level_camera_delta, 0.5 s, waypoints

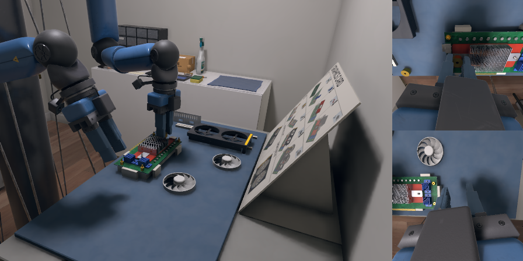R -158 284 512, 46 88 -9, -21 0 -98, 34. L -75 337 742, 0 100 0, -54 0 -84, 20. Base. Camera 1253, 2 41 91, 100 -6 0

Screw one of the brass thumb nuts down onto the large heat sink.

R500499501500501500500 L499501501500612501480 B500500500
